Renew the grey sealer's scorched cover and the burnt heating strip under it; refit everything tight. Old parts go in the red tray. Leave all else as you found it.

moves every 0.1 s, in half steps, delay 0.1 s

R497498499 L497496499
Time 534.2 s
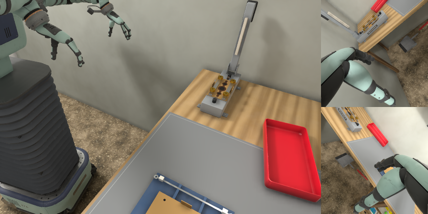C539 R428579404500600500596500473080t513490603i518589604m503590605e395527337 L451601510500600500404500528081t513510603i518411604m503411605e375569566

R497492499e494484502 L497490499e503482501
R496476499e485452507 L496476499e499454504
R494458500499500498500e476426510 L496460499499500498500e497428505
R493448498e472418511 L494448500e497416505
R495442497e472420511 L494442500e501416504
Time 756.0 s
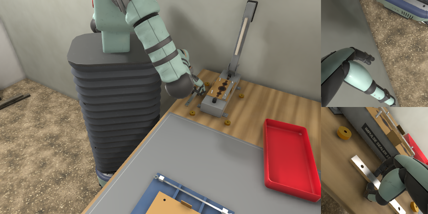C539 R547650459499600499591500458008t515524591i515556592m505534554e518594396 L419715564428567518431429487081t513510603i518411604m503411605e420599540

Rt499500499i499500499m501501504
R500492500t500501500i500498500m500502504
R500472500m500502503e482510497
R500448500m500501503e461520498
R502422499e441530507
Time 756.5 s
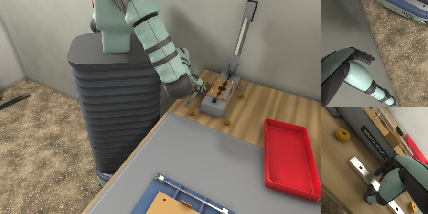C539 R547647459499600499591500458012t514522591i514557591m505536561e517595395 L419715564428567518431429487081t513510603i518411604m503411605e420599540

R510408499m500500501e437534521
R530420494e470522525
R554442492e512500517
R583468491499502498500e552478504
R604486489e575460492
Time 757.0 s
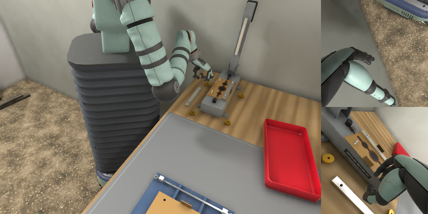C539 R553628458499600499591501458012t514522591i514557591m505536562e509600399 L419715564428567518431429487081t513510603i518411604m503411605e420599540

R611494486502502499500e578452489
R609498487e571450491
R587510490e554460497
R561522492501500497500e535472499
R532530496
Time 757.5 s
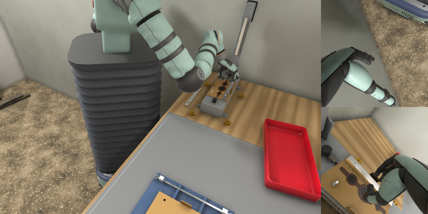C539 R581628455499600500590501457012t514522591i514557591m505536562e527589398 L419715564428567518431429487081t513510603i518411604m503411605e421599540

R508532497
R499528498
R497522499
R498510501
hold
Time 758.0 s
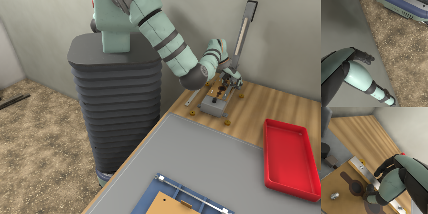C539 R585636455500600500590500457012t514522591i514557591m505536562e529588398 L419715564428567518431429487081t513510603i518411604m503411605e420599540

hold
Rt500503500i500497500
Rt500505500i500495500
hold
Ri500495500
Rt500501500i501495500
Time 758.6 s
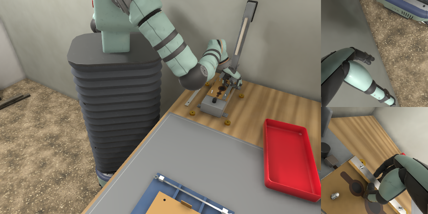C539 R585636455500600500590500457006t514526591i515553592m505536562e529588398 L419715564428567518431429487081t513510603i518411604m503411605e421599540

Rt500504497i501493497
Rt502517489i504483488m500500498
Rt504527480i506477479m500500497
Rt505529478i507475477
Rt505530477i507473476m500500497
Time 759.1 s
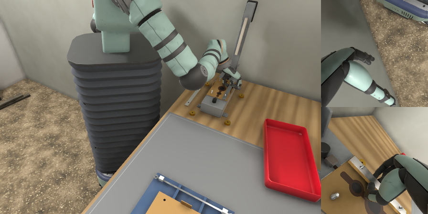C539 R585636455500600500590500457005t515526590i515551591m505537560e529588398 L419715564428567518431429487081t513510603i518411604m503411605e421599540

hold
Rm500500497
Ri507472475
Rm499497497
hold
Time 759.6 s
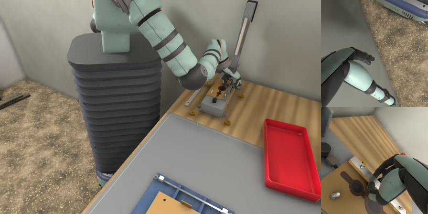C539 R585636455500600500590500457004t515528591i515552592m505537556e529588398 L419715564428567518431429487081t513510603i518411604m503411605e421599540

hold
hold
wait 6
R497498499497500503500
R497494499493500504500
R498490501492500503500
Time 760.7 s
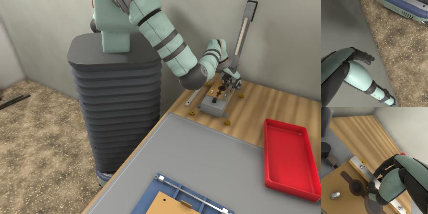C539 R585636455499600499590500457002t515528591i515552592m504534554e529588399 L419715564428567518431429487081t513510603i518411604m503411605e420599540

R500486500494500502500
R499486498494500502500
R497488499
R498492501
hold
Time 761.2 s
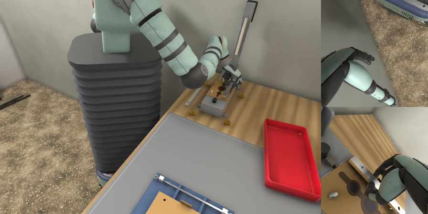C539 R585633455497600494590500457002t515528591i515551592m504534554e529588401 L419715564428567518431429487081t513510603i518411604m503411605e420599540

hold
hold
R499478498
R501462497
R512466492e510488492
R525476481503500501500
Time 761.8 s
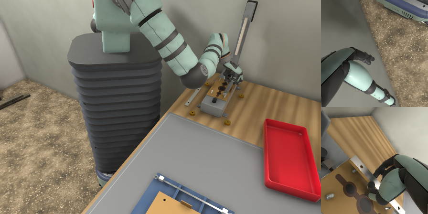C539 R585629454497600494590500457002t515528591i515552592m504534554e530588401 L419715564428567518431429487081t513510603i518411604m503411605e420599540

R549486463504500501500
R568496450508500497500
R566514451508500497500
R554534459506500498500
R534558474
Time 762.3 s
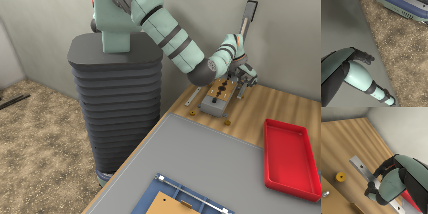C539 R598628445497600499590502457002t515528591i515551592m504534554e534581395 L419715564428567518431429487081t513510603i518411604m503411605e421599540

R513576489e499506511
R501572497
R499556498
R498538501
R498526501
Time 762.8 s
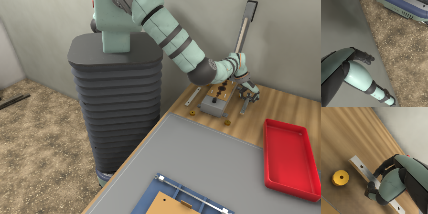C539 R603646441498600499590502457002t515528591i515551592m504534554e534582398 L419715564428567518431429487081t513510603i518411604m503411605e420599540

R498512501
hold
hold
Rt502517490i503483490
Rt499500500i500499500
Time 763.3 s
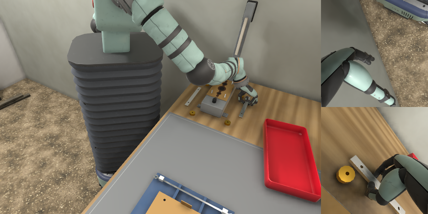C539 R603650442498600500590502457002t515528591i515551592m504534554e534583399 L419715564428567518431429487081t513510603i518411604m503411605e420599540

Rt500499500i500501500
Rt500498500i500502500
Rt501498500i500503500
Rt500497500i499503500
Rt500495499i499505499m500501503
Ri499503499m501501505
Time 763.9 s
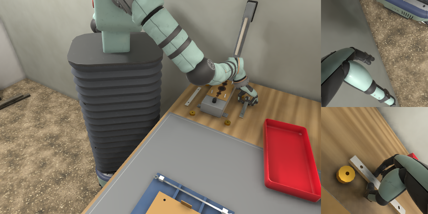C539 R603650442498600500590502457007t515525591i515554592m504534554e534583399 L419715564428567518431429487081t513510603i518411604m503411605e420599540

Rt500498500i500501500
Rt499500500m501501505
R497484499m500502504
R499462498
R500438500
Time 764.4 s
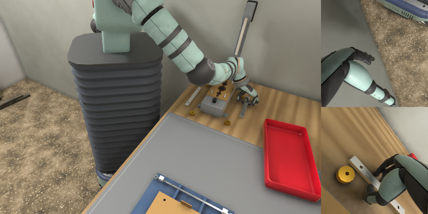C539 R603649442498600500590502457012t514522590i515557592m505535561e534583399 L419715564428567518431429487081t513510603i518411604m503411605e420599540

R498418501e508480474
R487412504
R472420509500502500500
R451440518
R429462528500504500500
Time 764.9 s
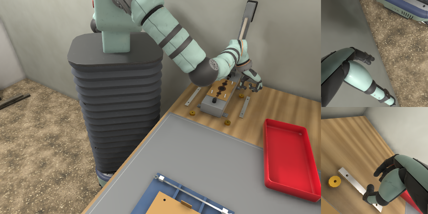C539 R600629443499600500590501457012t514522590i515557592m505537562e535580393 L419715564428567518431429487081t513510603i518411604m503411605e420599539

R417478536499506498500
R413486537499508498500e465540520
R424490532
R442492523500504500500
R465496514
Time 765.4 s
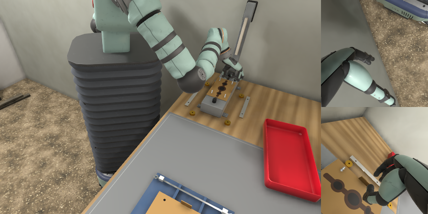C539 R580623451500600500588500453012t514522590i515557592m505537562e526589396 L419715564428567518431429487081t513510603i518411604m503411605e420599540

R485498507
hold
hold
hold
Rt500496504i499507503m500501504
Rt500482512i499524506m499510521
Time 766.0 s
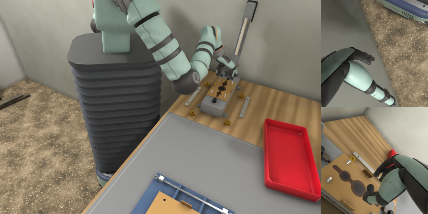C539 R576622453500600500587500452012t514522590i515557592m505537562e523592398 L419715564428567518431429487081t513510603i518411604m503411605e420599540

Rt500464509i501542502m498539534
Rt499457498i504542495m498566525
Rt497464488i504530491m499564507
Rt499479488m500541494
Ri501506497
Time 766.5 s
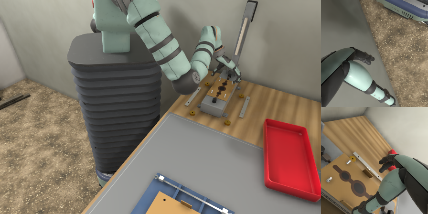C539 R576622453500600500587500452080t513478597i516604593m503594597e523592398 L419715564428567518431429487081t513510603i518411604m503411605e420599540

Rt501497497
Rt500502501i501498502m500498502
R499502498t500508506i500492507m500492507
R499508498t500510508m500493506
R500512500t500511507i500493504m500497501
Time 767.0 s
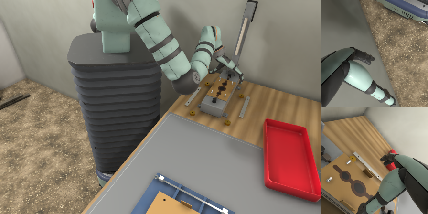C539 R575623453500600500588500452080t513471592i518607592m503607593e523592398 L419715564428567518431429487081t513510603i518411604m503411605e420599540

R500512500t500497497i500497502m500498501
R499510498t500499499i500496503m500495503
R497512499t500497498m500496503
R500516500m500496503
R500518500t500500501e505496496
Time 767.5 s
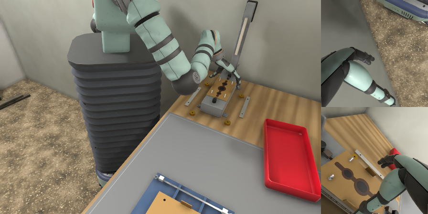C539 R575627453500600500587500452080t513476595i517600598m503600599e523592397 L419715564428567518431429487081t513510603i518411604m503411605e420599540

R499518498t500501501m500499501e505496496
R499516498t500502501e501498497
R500510500t500503502e500498500
Rt500513506i500489504m500494502e501498502
R498498501t501530509i500478506m500488503
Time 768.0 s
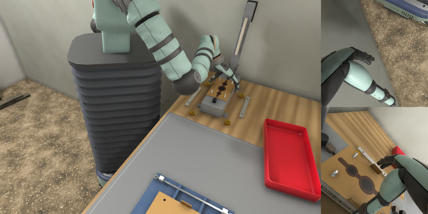C539 R576632453500600500587500452080t513479597i517598599m503598600e524591396 L419715564428567518431429487081t513510603i518411604m503411605e420599540

Rt500499500i500502499m500501500
Rt500491496i500507497m500503500
Rt500494497i500504499m500504500
Rt500504501i500496502m500498501
Rt500498499i500501499m500500501
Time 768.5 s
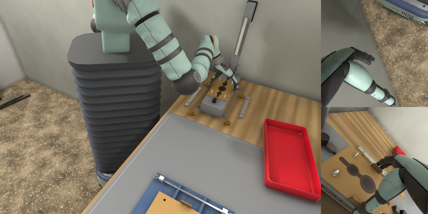C539 R575632453500600500587500452080t513482599i518596600m503596602e523591396 L419715564428567518431429487081t513510603i518411604m503411605e421599540

Rt500501501i500497502m500495503
hold
Rt500502501m500494502
Rt500503502i500495503m500495501
Rt500503502m500495501
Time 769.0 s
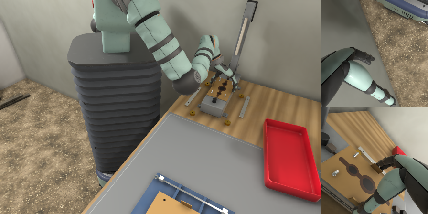C539 R575632453500600500587500452080t513484600i517592602m503591605e523591396 L419715564428567518431429487081t513510603i518411604m503411605e421599540

Rt500504502m500501500
Ri500498501m500498501
Rt500508502i500495502m500496501
Rt500514503i500490503m500493501
Rt500517503i500487503m500492500
hold
R499494498t500515503m500491501
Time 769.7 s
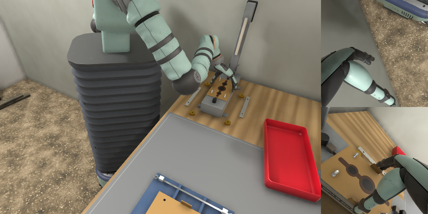C539 R575632453500600500588500452080t513489603i518590604m503589605e523591396 L419715564428567518431429487081t513510603i518411604m503411605e421599540

R499488498
R500480500
R500474500
R500470500
R500468500
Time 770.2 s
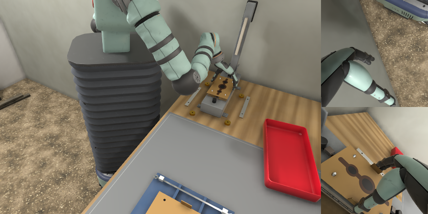C539 R575628453500600500587500452080t513488603i518589604m503589605e523591397 L419715564428567518431429487081t513510603i518411604m503411605e421599540

R499476498
R499488498
R500496500
hold
hold
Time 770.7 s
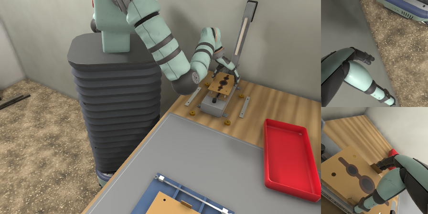C539 R575624453500600500587500452080t513488603i518589604m503589605e523592398 L419715564428567518431429487081t513510603i518411604m503411605e421599540

R508498485e508490485
R518498465500498500500e511480465
R529496442500496500500e511468446
R539496422500496500500t499514503e509458432
R545498413501496502500e506454429
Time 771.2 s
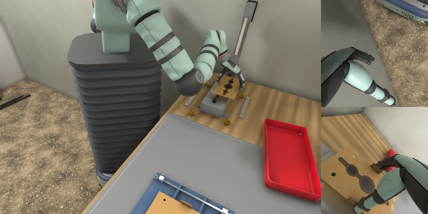C539 R580624444500600500588500453080t513488603i518589604m503589605e525588390 L419715564428567518431429487081t513510603i518411604m503411605e420599540

R546498411501494502500e500452430
R546496409500494500500e496452436
R546496409500494500500
R546496411500494500500
R546496411500494500500
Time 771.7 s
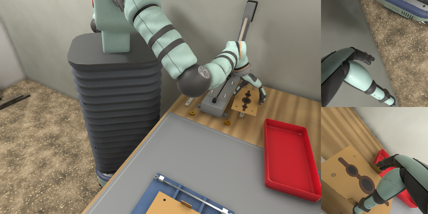C539 R593624419499600500591501458080t513488602i518589604m503588605e525575373 L419715564428567518431429487081t513510603i518411604m503411605e421599540

R546496411500494500500
R546496411500494500500
R546496411499494498500
R546496411499494498500
R546496411500494500500e506472487
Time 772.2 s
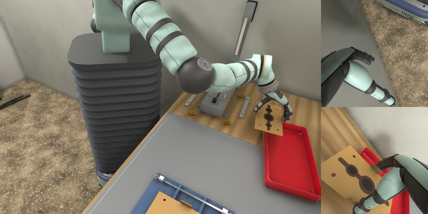C539 R606624394498600500593502464080t513488602i518589604m503588605e523566364 L419715564428567518431429487081t513510603i518411604m503411605e421599540

R544496411500496500500e511474494
R540506423500496500500
R530518439500496500500
R517530463
R506534487
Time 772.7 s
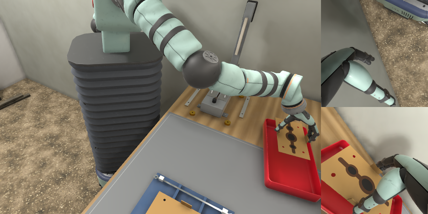C539 R617627373497600501595503468080t513488602i518589604m503588605e526562364 L419715564428567518431429487081t513510603i518411604m503411605e421599540

R500526500
hold
R497498503499500498500
hold
hold
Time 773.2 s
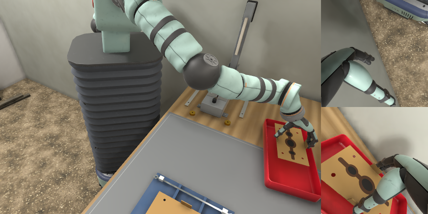C539 R617632373498600501595502468080t513488602i518589604m503588605e527564366 L419715564428567518431429487081t513510603i518411604m503411605e421599540

R498516501502500499500
R498534501504498499500
R498542501
R498540501499500498500
R499530503
